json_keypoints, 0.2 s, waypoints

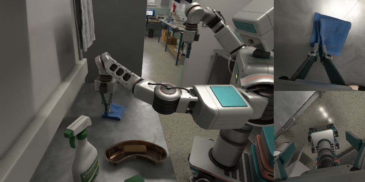R 419 -11 1175, 0 0 -100, 0 -100 0, 144. L 717 370 952, 0 0 -100, -97 -24 0, 6. Camera 280 980 1474, 35 -80 -48, -90 -43 6
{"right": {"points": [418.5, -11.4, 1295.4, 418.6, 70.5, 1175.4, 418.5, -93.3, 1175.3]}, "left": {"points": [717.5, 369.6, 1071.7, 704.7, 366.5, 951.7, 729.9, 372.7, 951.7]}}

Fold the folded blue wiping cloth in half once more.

{"right": {"points": [418.8, -11.4, 1295.2, 418.7, 70.6, 1175.2, 418.7, -93.4, 1175.2]}, "left": {"points": [718.3, 370.0, 1064.7, 693.9, 363.6, 944.7, 742.4, 376.6, 944.7]}}
